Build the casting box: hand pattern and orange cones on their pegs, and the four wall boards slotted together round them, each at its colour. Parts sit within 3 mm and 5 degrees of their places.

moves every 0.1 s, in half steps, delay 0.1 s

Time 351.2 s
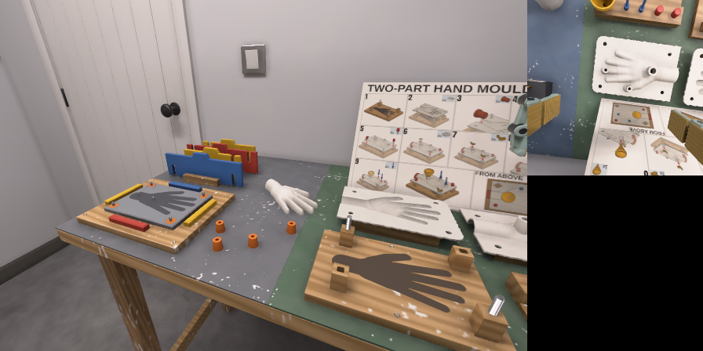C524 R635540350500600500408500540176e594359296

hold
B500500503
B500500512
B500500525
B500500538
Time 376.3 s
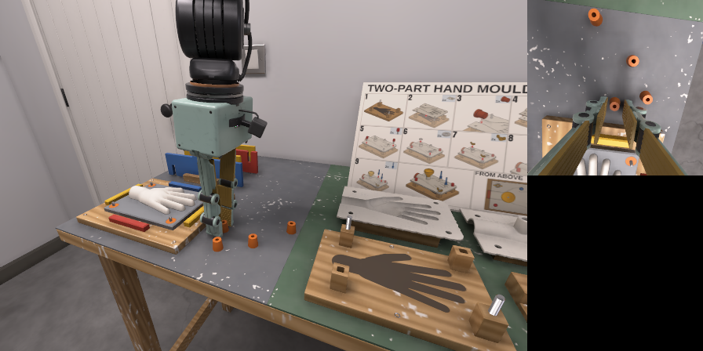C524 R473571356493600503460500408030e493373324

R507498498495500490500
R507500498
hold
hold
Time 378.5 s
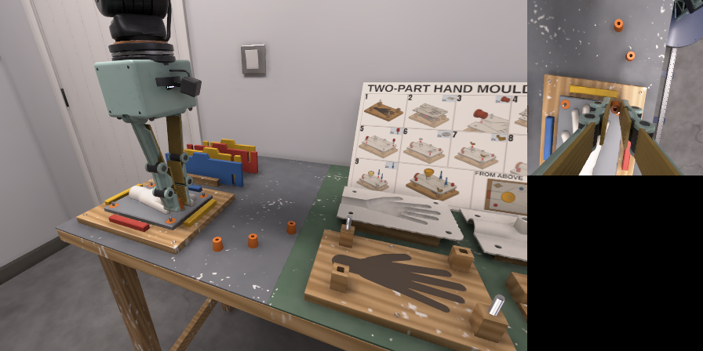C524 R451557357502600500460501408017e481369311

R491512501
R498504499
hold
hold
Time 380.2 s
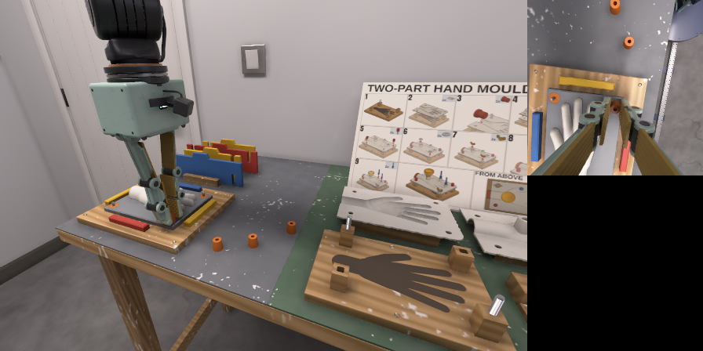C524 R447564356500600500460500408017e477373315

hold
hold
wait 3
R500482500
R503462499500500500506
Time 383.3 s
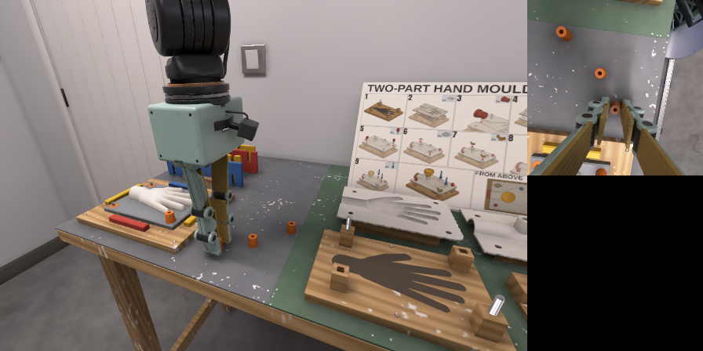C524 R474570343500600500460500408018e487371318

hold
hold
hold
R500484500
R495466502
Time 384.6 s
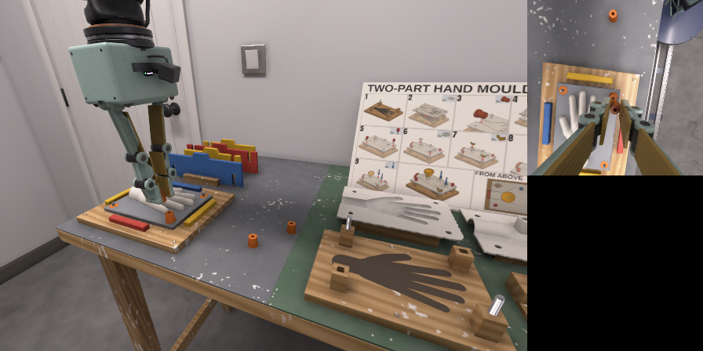C524 R442552357503600499460500408017e480367307

R386508554
R387516552
R403524545
R421530536
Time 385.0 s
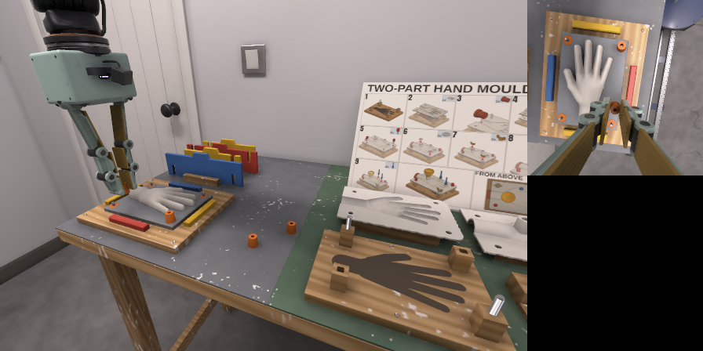C524 R418554369503600499460500408017e467376312

R453532522
R476528512
R491516505
hold
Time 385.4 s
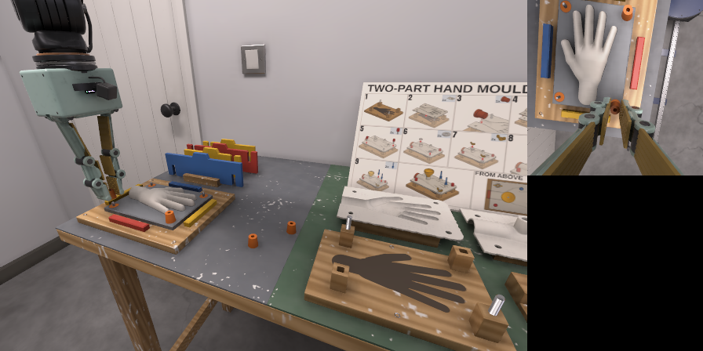C524 R409559373501600500460500408017e459384316

hold
hold
R500506500
R500512500
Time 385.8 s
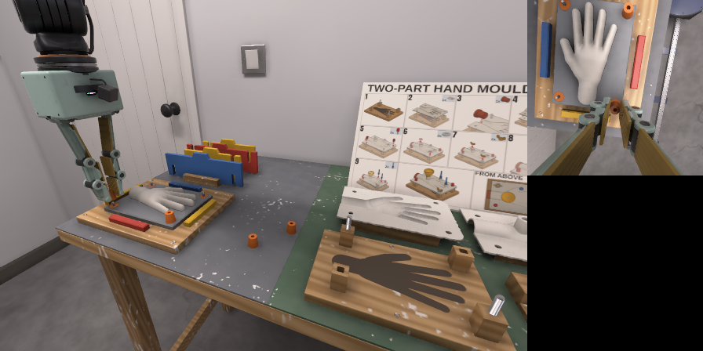C524 R409560373500600500460500408017e459384316

R499518502
R500518500
R500516500
R500512500
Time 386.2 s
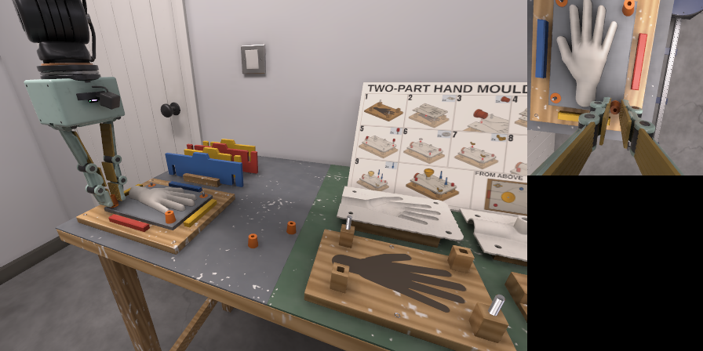C524 R409563373501600500460500408017e458386318

R500506500
R500504500
hold
hold
R500504500500500500510
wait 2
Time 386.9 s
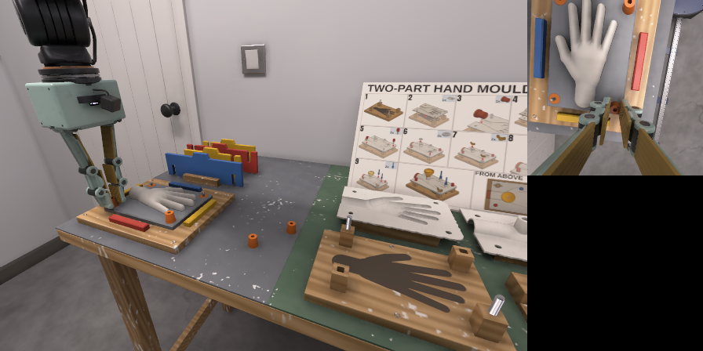C524 R409564373500600500460500408017e458387318

hold
hold
hold
hold
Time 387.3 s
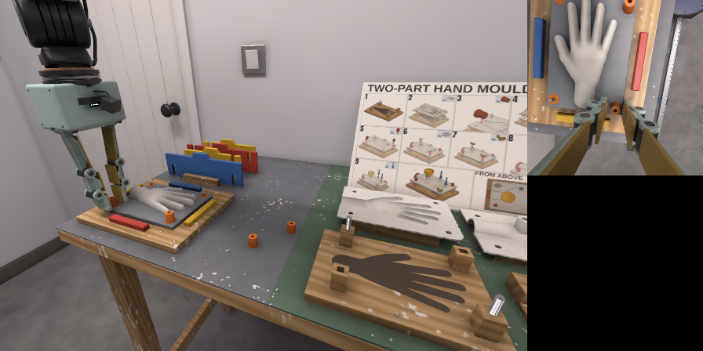C524 R409565373501600500460500408028e458387318

hold
R500482500
R502462501500500500506
R512446496
R527446491
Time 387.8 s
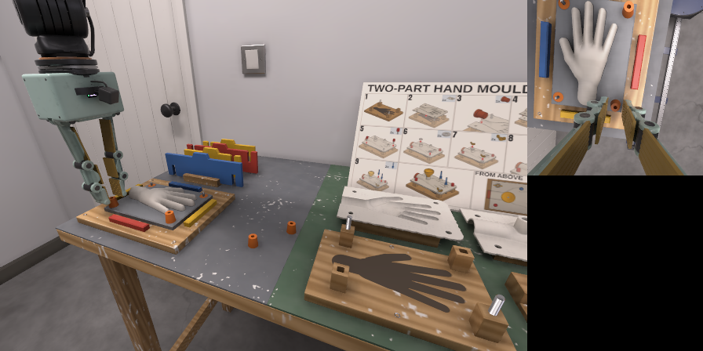C524 R410559373500600500460500408028e459385317

R563462477500496500500
R597486465498490499500
R619502461498482499500
R622506458498478499500
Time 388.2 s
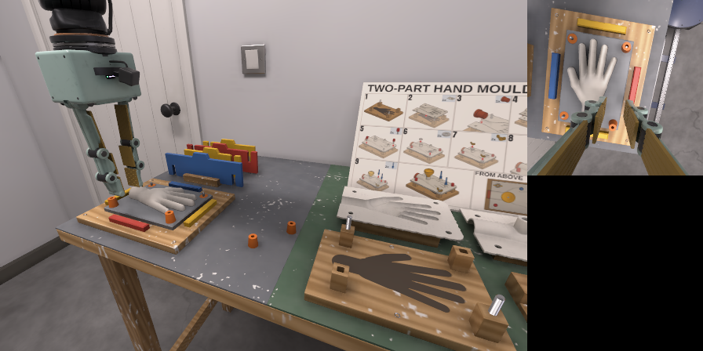C524 R425553367500600501465500406034e469375312

R625510457499478497500
R625514457499476497500
R622516458497476497500
R625516457498478495500
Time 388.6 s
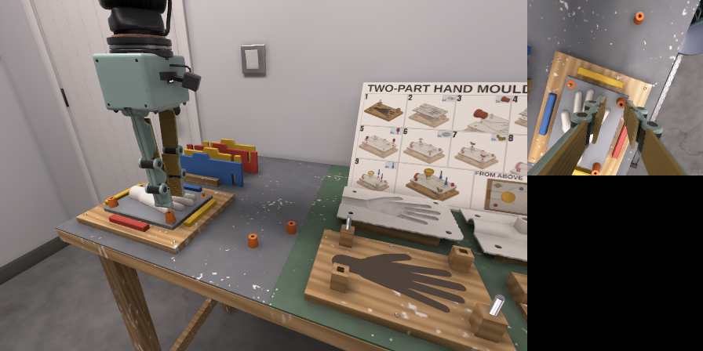C524 R452555358498600501482501402034e483367310

R622518458498478495500
R620522457498478495500
R607524463498482495500
R590522467498488495500
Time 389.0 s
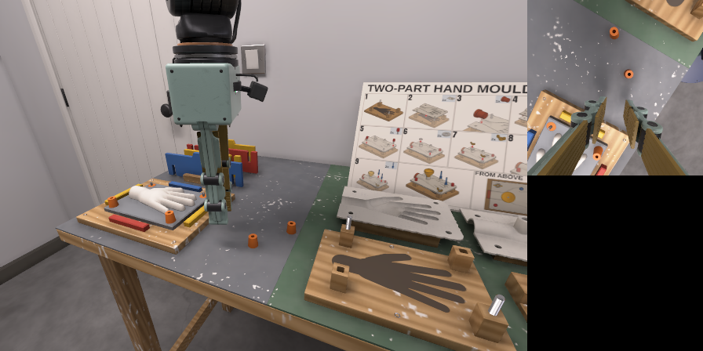C524 R478559349498600501498501400034e496364312

R563520477
R535518488
R513512494
hold
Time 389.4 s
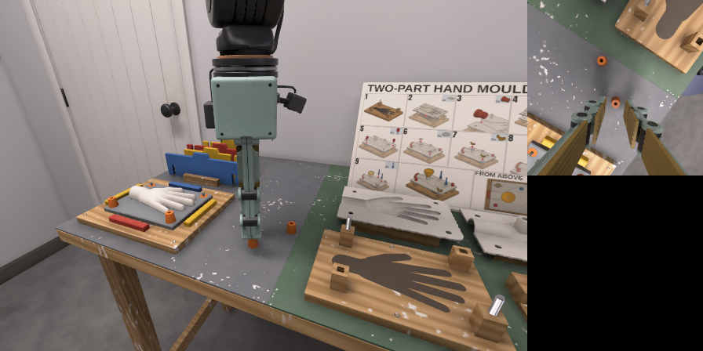C524 R490563344499600500502500400034e502364315

hold
hold
R500516500
R500532500
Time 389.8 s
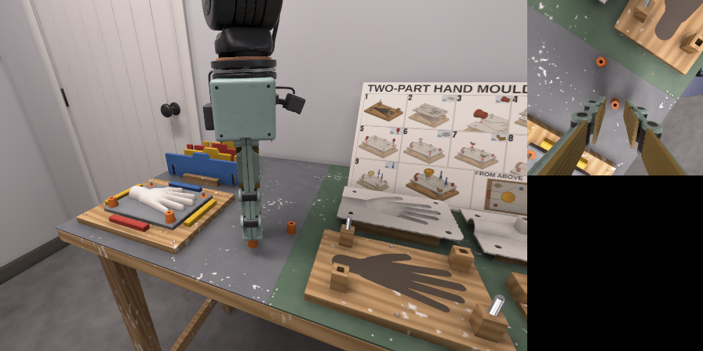C524 R490564344500600500502500400034e502365316

R499536502
R500528500
R500514500
R500504500
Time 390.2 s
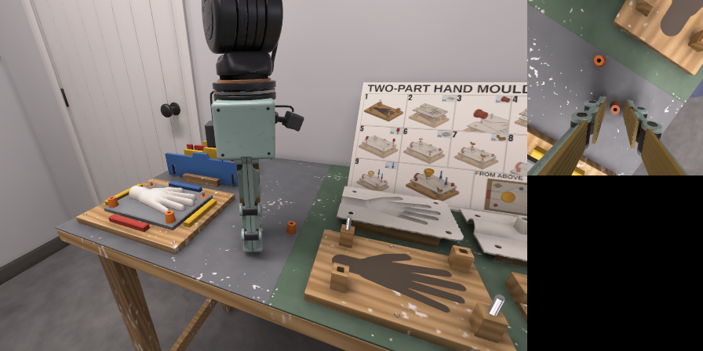C524 R490571344500600500502499400034e499370322

hold
R500500500500500500467
hold
hold
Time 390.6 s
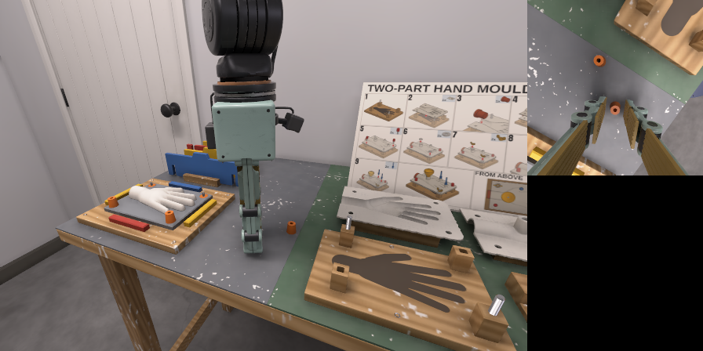C524 R490571344500600500502500400033e499370323

hold
hold
hold
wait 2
R496486505
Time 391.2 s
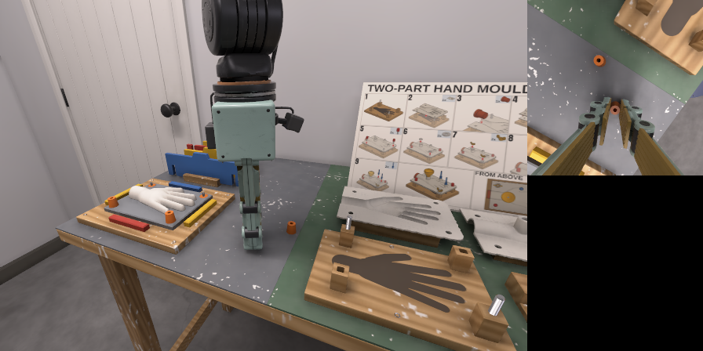C524 R490570344500600500502500400017e499370323

R488470515500498500500
R469458535500488500500
R451456560500478500500
R434462579500472500500
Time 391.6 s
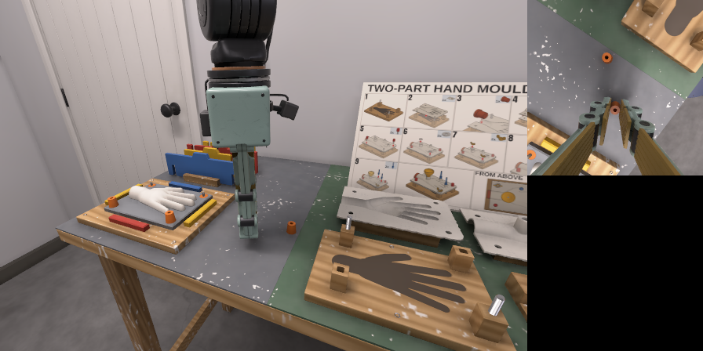C524 R487565348500600500506500400017e499367318

R427472587499468502500
R423482592501464503500
R424490590503464503500
R432498581503472503500
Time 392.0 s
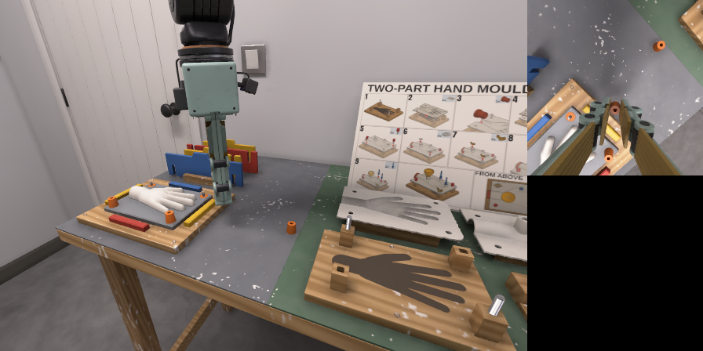C524 R472558366501600498529498404017e494369319

R444506566505480504500
R463512544505490504500
R480514524
R492510510
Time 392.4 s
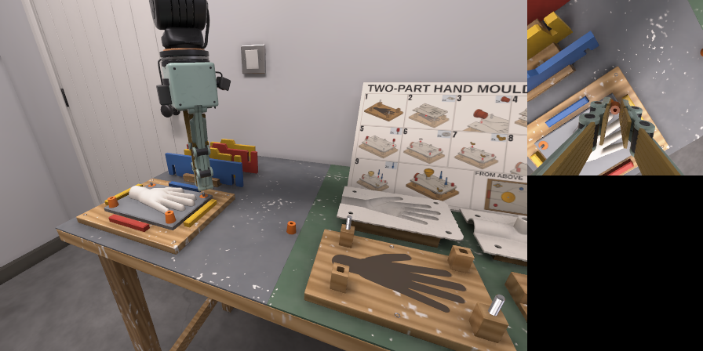C524 R460558381501600499544498410017e488375324

R499504502502500501500
hold
hold
R500506500
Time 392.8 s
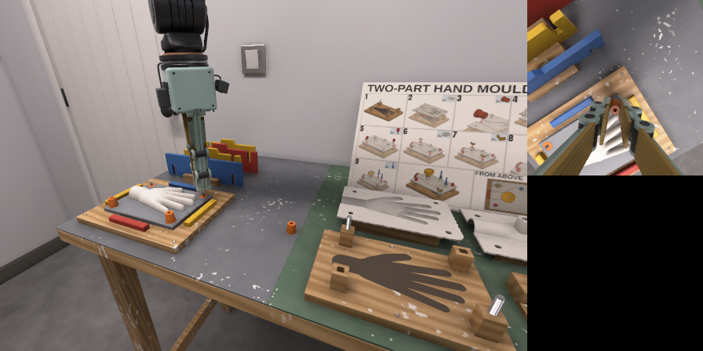C524 R459559382500600500544500410017e488376325

R499514502
R499518502
R502518501
R503516499
